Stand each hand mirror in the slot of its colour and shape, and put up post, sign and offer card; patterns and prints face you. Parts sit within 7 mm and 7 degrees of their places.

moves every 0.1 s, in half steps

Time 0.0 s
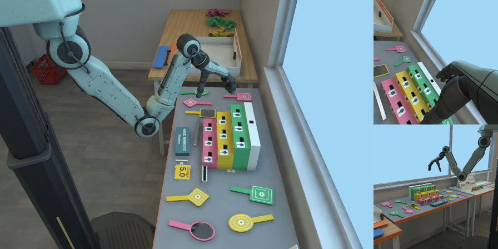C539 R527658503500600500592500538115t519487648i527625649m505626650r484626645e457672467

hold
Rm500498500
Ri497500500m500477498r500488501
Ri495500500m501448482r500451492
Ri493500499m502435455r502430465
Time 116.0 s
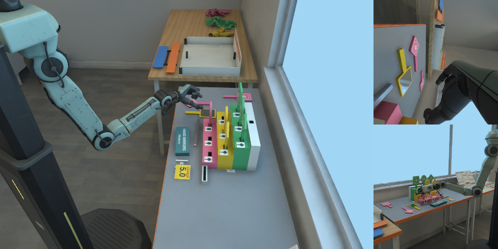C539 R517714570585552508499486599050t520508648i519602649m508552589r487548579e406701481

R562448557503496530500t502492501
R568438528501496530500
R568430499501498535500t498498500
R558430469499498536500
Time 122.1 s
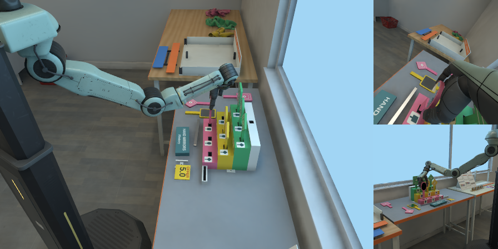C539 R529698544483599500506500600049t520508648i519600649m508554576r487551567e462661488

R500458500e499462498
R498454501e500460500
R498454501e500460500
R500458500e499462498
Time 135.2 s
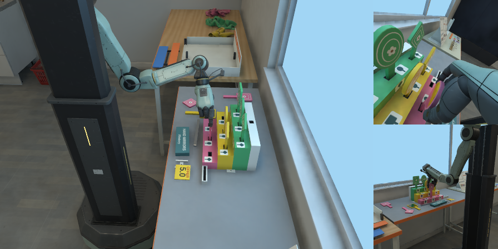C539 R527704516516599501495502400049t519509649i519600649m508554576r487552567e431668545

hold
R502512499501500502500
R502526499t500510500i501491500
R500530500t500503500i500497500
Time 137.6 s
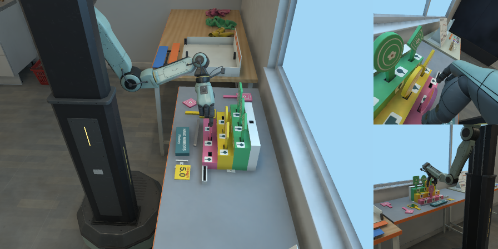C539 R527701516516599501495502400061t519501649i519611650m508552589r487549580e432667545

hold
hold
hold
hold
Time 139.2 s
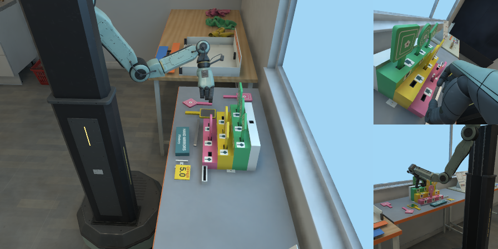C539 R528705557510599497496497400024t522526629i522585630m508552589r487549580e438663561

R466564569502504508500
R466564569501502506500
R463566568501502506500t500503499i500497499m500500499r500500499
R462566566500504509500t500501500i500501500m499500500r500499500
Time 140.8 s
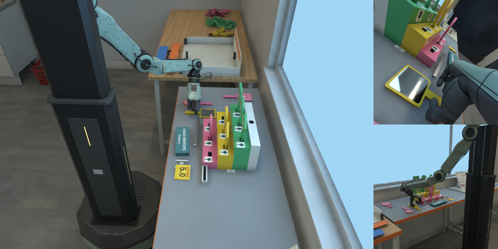C539 R511744584500600496492496400020t522529628i523584630m508552590r487549580e441658575

R500530500
R500528500
R500522500
R498514501
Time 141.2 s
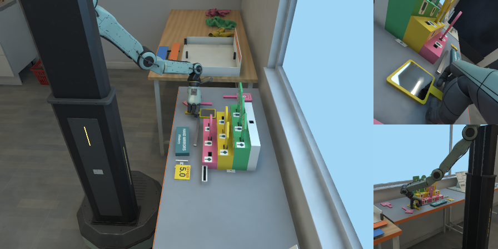C539 R511749584499600496492496400020t522529628i523584630m508552590r487549580e444655577

R500506500
R500502500
hold
Rt500501500i500498500
Rt500504500i500495500
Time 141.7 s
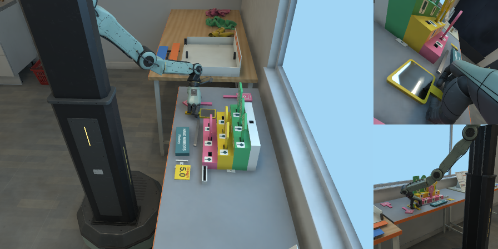C539 R511749584499600496492496400019t522529628i523583630m508552590r487549580e445655577

hold
Rt500504501i500495501
Ri500496501
Ri500495500
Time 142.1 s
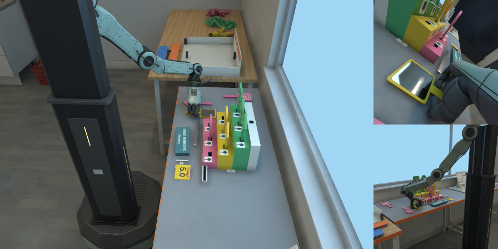C539 R511749584499600496492496400012t522534629i523578631m508552590r487549580e445655577

Rt500502500i500495500
Rt500503500i500495500
Rt500503500i500495500
Rt500499500i500499500
Rt501503498i501496498m500500498r500500498
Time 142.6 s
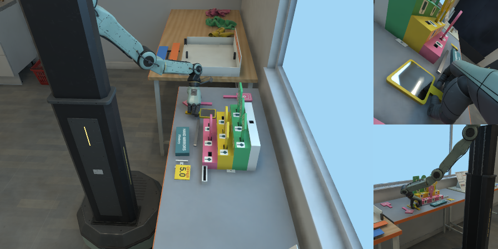C539 R511749584499600496492496400008t522535629i524573631m508552590r487549580e445655577

Rt501507497i501493496m500499496r500500496
Rt501511496i502491495
R500496500t501509497m500500496r500500496
R500488500t501510496i502489495m500500496r500500497
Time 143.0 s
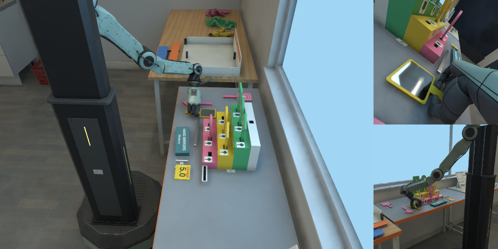C539 R511749584499600496492496400006t522537628i524573630m508552586r487549576e444655577

R500480500m500500496r500500497
R500474500m500500496r500500497
R499468498
R499466498t501510496i502489495m500500496r500501497
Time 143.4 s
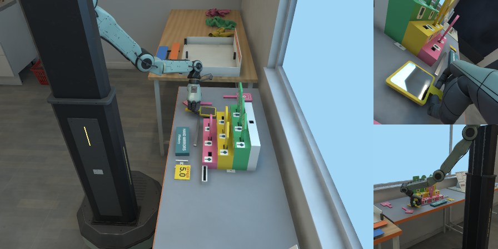C539 R511744584499600496492496400006t522537628i524573630m508552581r487549572e441657575

R500478500
Rm500501497r500501497
hold
Rm500501498r500501498
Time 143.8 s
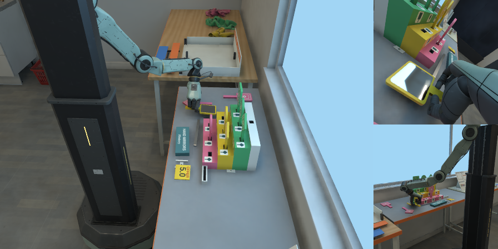C539 R511741584499600496492496400007t522537628i524573631m508553577r487550569e440658575

R500496500
R500484500
R501470497
R505458487505496496500
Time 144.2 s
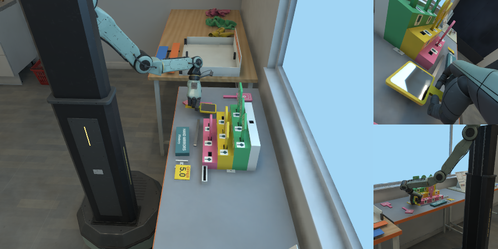C539 R512738584499600496492496400007t522537628i524573631m508553576r487551568e439659574

R507450477508494494500
R504450470512494492500
R501454460513492490500
R498460453512490488500
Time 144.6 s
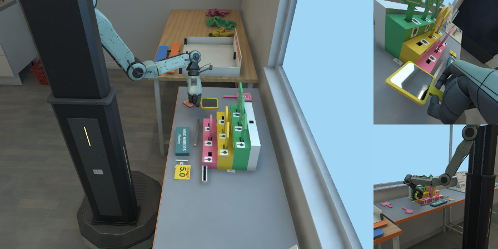C539 R513727578505600505497505400007t522537628i524573631m508553576r487551568e431666565

R497458446514492487500
R494454439515492484500
R490452432516490482500
R487450424517490479500
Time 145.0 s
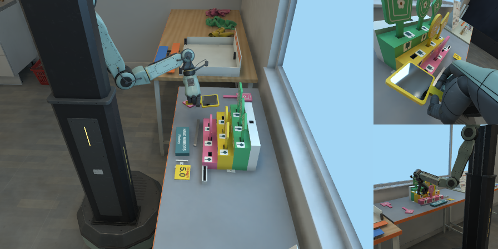C539 R512717565516597518506517402007t522537628i524573631m508553576r487551568e418672555

R485446419518492476500
R483446415517492475500
R485448415516492473500
R488456417514492469500
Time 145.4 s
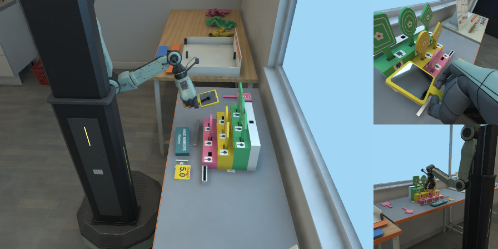C539 R509704547531589533517529406007t522537628i524573631m508553576r487551568e402675546

R493466422511492466500
R497478427508494465500
R499490432506496464500
R504502437503498463500
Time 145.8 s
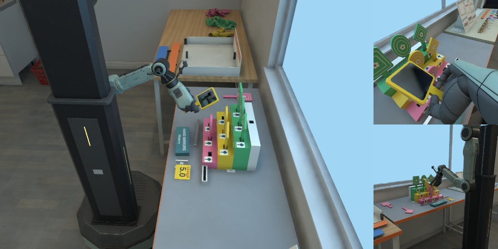C539 R509698531550576541530530409007t522537628i524573631m508553576r487551568e387675546

R505510440500500462500
R504516443498502463500
R504520447498504463500
R506522451498508463500
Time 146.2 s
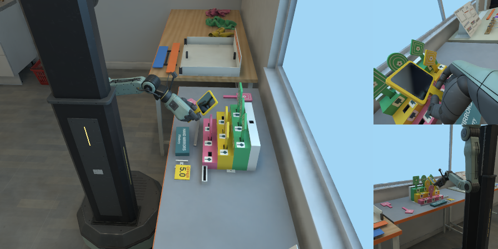C539 R511700518569559542537520409007t522537628i524573631m508553576r487551568e377674550

R504522452497512464500
R505522454497514464500
R507520457497514466500
R508518461498516468500
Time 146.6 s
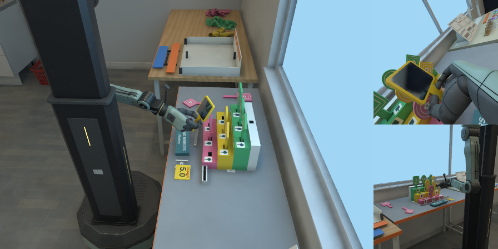C539 R513703508586539534533509406007t522537628i524573631m508553576r487551568e375674553

R511516462498516468500
R515514460496518469500
R516514459497522470500
R520516462500522471500
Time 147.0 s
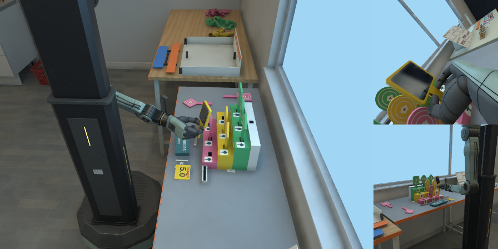C539 R517705499596517520521500402007t522537628i524573631m508553576r487551568e380674550

R524520460502526475500
R529526462501528478500
R531534466502528479500
R531540477502524486500
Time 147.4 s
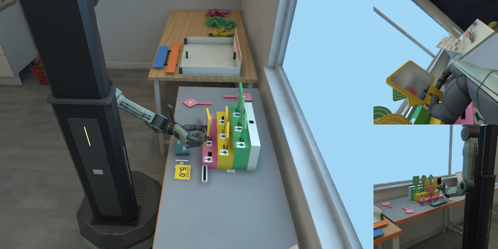C539 R523709490600499501501499400007t522537628i524573631m508553576r487551568e394675544

R528544489502520490500
R518538496502512495500
R509526500
R503512501500502500500
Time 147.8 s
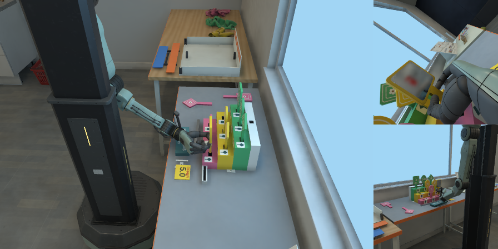C539 R527717488599494491491500400007t522537628i524573631m508553576r487551568e407674541

hold
R500500500
hold
hold
R499502498502500504500
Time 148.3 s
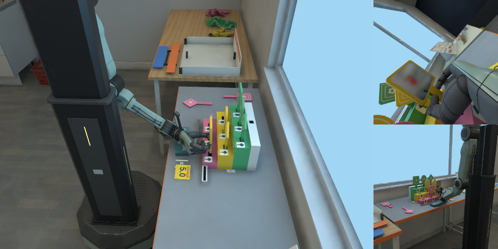C539 R527718488599494491491500400007t522537628i524573631m508553576r487551568e408674541

R499504498502500510500
R500508500
R499514503
R501518502
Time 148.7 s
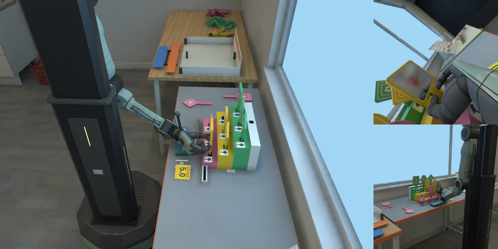C539 R527720488600498491491500400007t522537628i524573631m508553576r487551568e407674541

R502522499
R500516500
R500504500
hold
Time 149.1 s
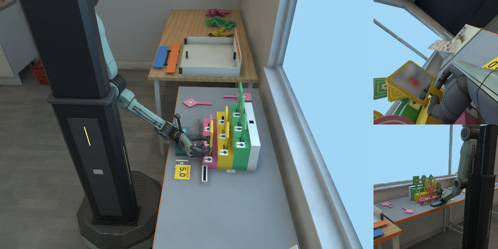C539 R527723488600498491491500400007t522537628i524573631m508553576r487551568e410674540

hold
R497506499502502510500
R497512499503502521500
R498514501501502526500
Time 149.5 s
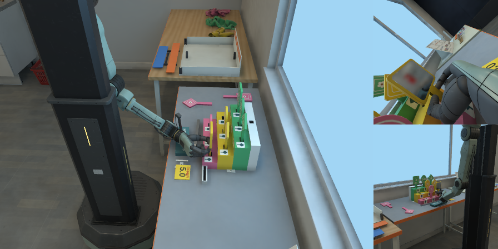C539 R527725488599506490490501401007t522537628i524573631m508553576r487551568e407674541

R496514502500500529500
R498512501503500530500
R497510499502500528500
R498508501501500526500
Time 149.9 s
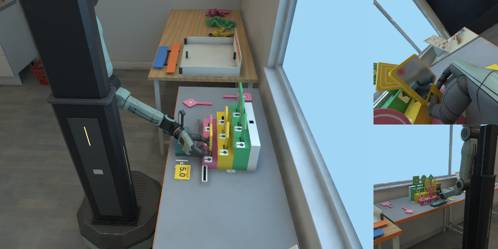C539 R527728488596527490489500401007t522537629i524572631m508553576r487551568e402675542

R498508501501500526500
R498508501501500526500t500506498i501494497
R498508501501500526500t500501500i500499500
R500506500500500524500t500499500i500501500
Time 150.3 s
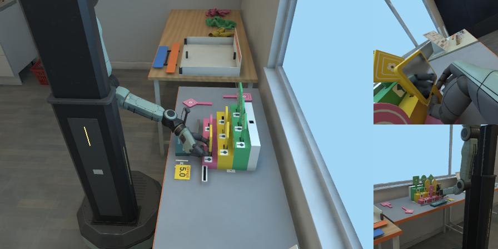C539 R526731488589545490489499401007t522536629i524573631m508553576r487551568e401675543

R500502500500498515500
R498498501i500499499
R489494501i500499500
R483490501t500497500i499503500
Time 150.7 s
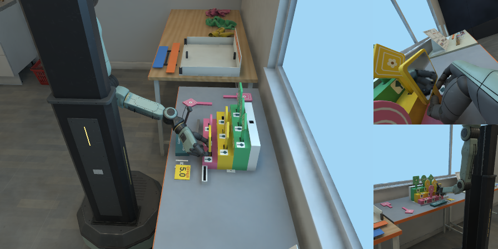C539 R525731488586550491490498400009t522535629i524574631m508553576r487551568e399675543

R478486501t500492499i499509499m500499504r500499503
R479488503t500492500i499510499m500500507r500499506
R487494501t500497500i499506500m500501509r500497508
Rm500500507r500499507
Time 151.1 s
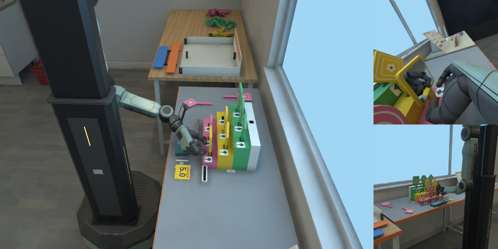C539 R521729489586550491490498400021t522528629i523583630m508553582r487549573e395675544

R500500500m500500506r500499506
Rt500501500m500499504
Rm500500503
hold
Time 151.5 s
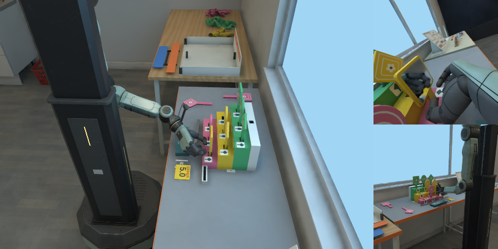C539 R521729488586550491490498400019t522529629i523583631m508552589r487548579e395675544

hold
hold
hold
R489492501t500497500i500503500
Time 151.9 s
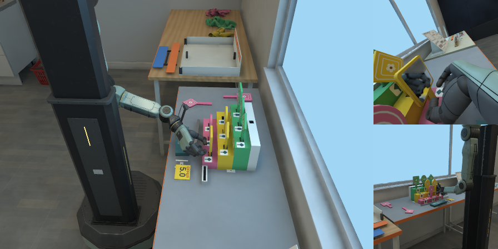C539 R521729488586550491490498400019t522529629i523583631m508553589r487548579e395675544

R475482503499502503500t500494500i500506499
R465462501497506508500t498491505i498509504
R464444499494510516500t496489511i497510510
R480444500497510526500t496489515i498509514
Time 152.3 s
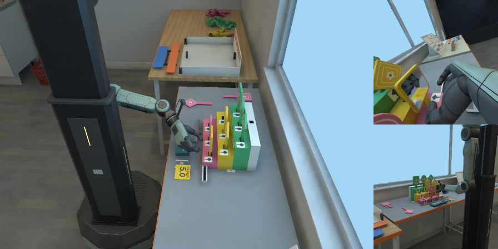C539 R514721488582556486486495401033t521521634i521593635m508553589r487548579e388675546

R497452503499510531500t499491514i499510514
R511454506503506534500t502490510
R515454504505502535500t503490505i500509505
R518448501505500535500t501488502i500511502
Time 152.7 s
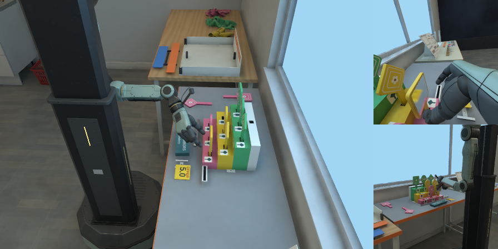C539 R514711489565574483483493402052t520507649i520604649m508553589r487548579e395675544

R519446498507498534500t502489500i500511500
R524448495507498534500t501492500i500507500
R529452495507496534500t499497500
R530458497507494534500t498499500
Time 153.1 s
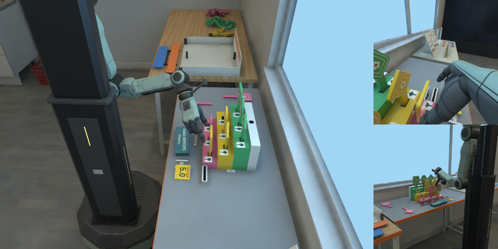C539 R518701489544589488487494401069t521496649i519616650m508553589r487548579e411674541

R530464499509494533500
R530470497509494533500
R527476496508494532500
R522500496508496527500
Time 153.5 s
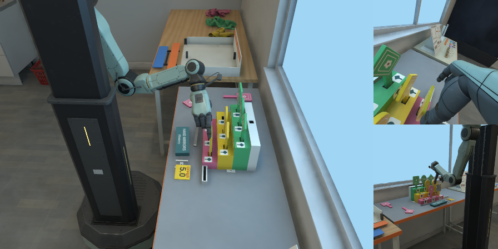C539 R524695489521598496492497400068t520497649i519616650m508553589r487548579e430668538

R516524497506496522500
R508530498503496512500
R500524500502498504500
R497514499
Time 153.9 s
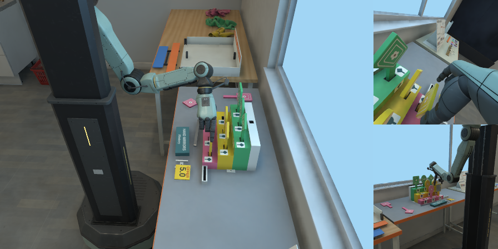C539 R525700488510600499495500400068t520497649i519616650m508553589r487548579e435665536

hold
hold
hold
hold
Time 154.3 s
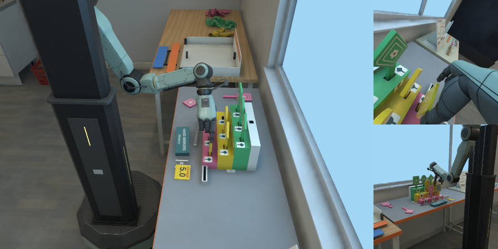C539 R525701488510599499495500400068t520497649i519616650m508553589r487548579e435666536

R501498502500502500500
R501500502
R500512500500502500500
R500522500
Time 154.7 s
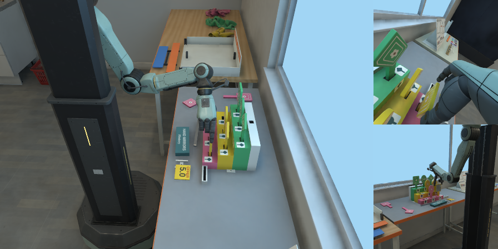C539 R525702488510599499494500400068t520497649i519616650m508553589r487548579e435665536

R500520500
R500514500
R500508500
hold
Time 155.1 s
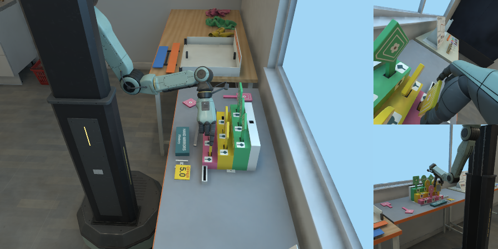C539 R526705488510599499493500400068t520497649i519616650m508553589r487548579e435666536

hold
Ri500499500
Rt500503500i500496500
hold
Rt500503500i500496500
Rt500503500i500496500
hold
Rt499503500i500496500
Ri500496500
Rt500502500
Rt500502500i500496500
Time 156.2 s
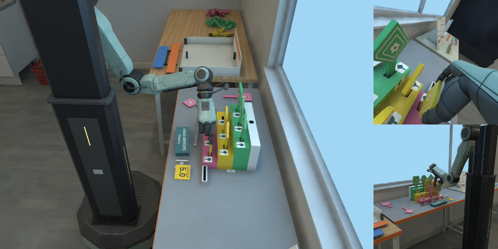C539 R526705488510599499493500400057t519503649i520606650m508553589r487548579e435666536

Rt500501500i500498500
Rt500506500i500494500m500500498r500501498
Rt500511500i501489500m500500496r500500496
Rt500512500i501488500
R498498501t500513500i501486500m500500496r500500497
R498492501t501513500m500500496r500500497
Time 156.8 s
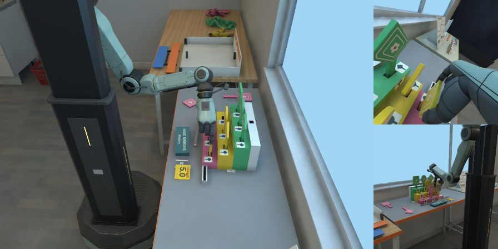C539 R525705489510599499493500400055t519505649i520605650m508553585r487548575e435666536

R500484500m500500496r500500497
R500472500m500500496r500501497
R500466500m500500496r500501497
R500464500
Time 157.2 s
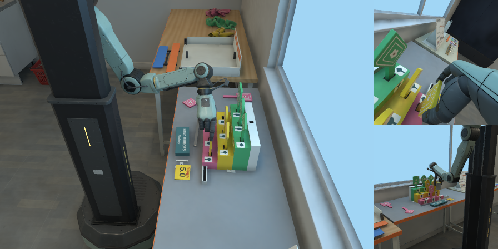C539 R525700489510599499493500400055t520505649i520605650m508553580r487549572e436665536

R500464500t500513500m500500497r500501497
R500470500
R500480500m500501498r500501498
R500490500
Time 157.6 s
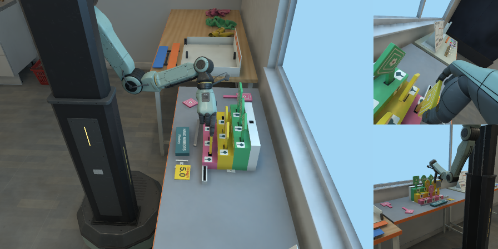C539 R525694489510599499493500400055t519505649i520605650m508553577r487550569e437664536

Rm500501499r500501499
hold
hold
R498498496494500501500
